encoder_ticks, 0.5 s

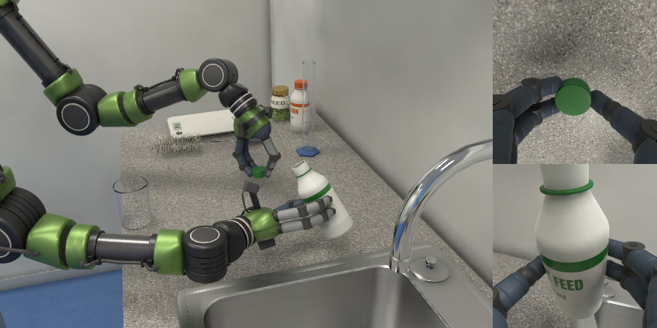R joints 20 4 84 86 -55 -23, 692 -296 109, 98 -2 20, -9 -93 36, 48, tips 0 -32 145, 12 34 146, -12 33 146. L joints -22 25 85 19 -68 152, 639 -47 61, 10 -5 -99, 64 -76 11, 23, tips 0 21 144, 12 -20 146, -12 -19 146. Torso joints 681. Camera 405 -1022 604, 18 87 -47, 97 -23 -5
2271,2098,3000,3022,1418,1784,48,0,-32,145,12,34,146,-12,33,146,1793,2337,3020,2264,1269,3774,23,0,21,144,12,-20,146,-12,-19,146,681

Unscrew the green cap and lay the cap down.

2271,2098,3001,3022,1418,1784,34,0,-4,136,12,8,139,-12,8,139,1798,2365,2908,2268,1275,3756,9,0,-1,135,12,1,138,-12,0,138,681
